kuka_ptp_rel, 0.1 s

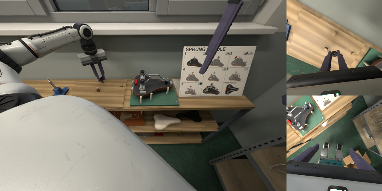R joints 138 7 -99 78 -43 99 -110, 372 10 352, 0 0 -100, 0 -100 0, 128. L joints 85 98 -80 94 91 -95 75, 325 592 96, 0 1 -100, 98 -20 0, 22. Torso joints 278. Base. Camera 130 53 468, 51 46 -73, 67 -75 0

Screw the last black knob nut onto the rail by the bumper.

L: PTP_REL {A1 0.25, A2 -3.48, A3 1.30, A4 0.62, A5 -0.43, A6 -1.72, A7 5.58}
L: GRIP(0.2)
